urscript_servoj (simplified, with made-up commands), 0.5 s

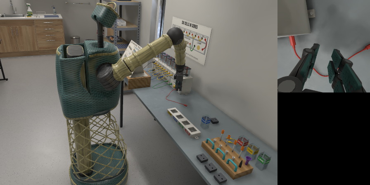R joints 125 2 35 94 -49 -44 76, 762 54 101, 6 -1 -100, -31 -95 -1, 32. Torso joints 628. Base. Camera -147 -1508 957, 28 84 -46, 96 -29 5
servoj([2.1765, 0.0424, 0.6190, 1.6487, -0.8498, -0.7721, 1.3202])
rq_move(183)
set_torso([0.628])
set_base([0.000, 0.000, 0.0000])

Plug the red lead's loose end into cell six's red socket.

servoj([2.2327, 0.1225, 0.4796, 1.7134, -0.7601, -0.7256, 1.5769])
set_base([0.000, 0.000, 0.0001])
